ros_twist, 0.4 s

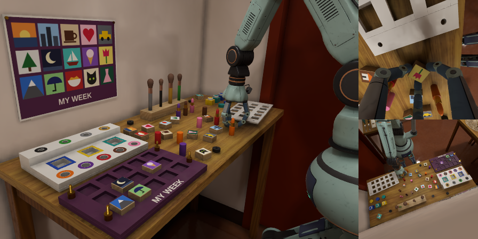R 328 -181 24, 1 0 -100, -62 79 -1, 36, tips 0 -24 146, 24 13 147, -24 13 147. Base. Camera 116 808 370, 38 -86 -33, -91 -42 4

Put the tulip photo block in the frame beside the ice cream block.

twist: {linear: {x: 0.013, y: 0.057, z: 0.162}, angular: {x: 0.00, y: 0.00, z: -0.09}}
gripper: {position: 0.021}
thumb: {thumb_x: 0.000, thumb_y: 0.000, thumb_z: 0.000}
index: {index_x: 0.000, index_y: 0.000, index_z: 0.000}
middle: {middle_x: 0.000, middle_y: 0.000, middle_z: 0.000}
cmd_vel: {linear: {x: 0.000, y: 0.000}, angular: {z: 0.000}}
